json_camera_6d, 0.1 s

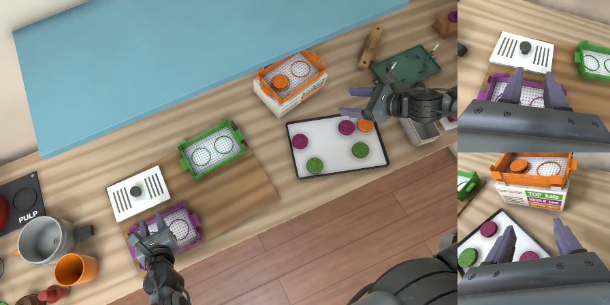R 362 -153 931, -65 -18 74, 51 -82 25, 65. L -210 189 844, -33 -46 82, 88 -47 9, 36. Base. Camera 959, -8 -34 -94
{"right": {"position": [0.362, -0.153, 0.931], "rotation": [-0.562, -0.537, -0.629, 0.509, -0.824, 0.248], "gripper": 0.065}, "left": {"position": [-0.210, 0.189, 0.844], "rotation": [-0.346, -0.751, -0.563, 0.877, -0.471, 0.089], "gripper": 0.036}, "base": [0.000, 0.000, 0.000]}

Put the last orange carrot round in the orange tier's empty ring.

{"right": {"position": [0.406, -0.130, 0.938], "rotation": [-0.579, -0.507, -0.638, 0.456, -0.850, 0.262], "gripper": 0.065}, "left": {"position": [-0.241, 0.232, 0.846], "rotation": [-0.341, -0.753, -0.562, 0.882, -0.464, 0.086], "gripper": 0.036}, "base": [0.000, 0.000, 0.000]}
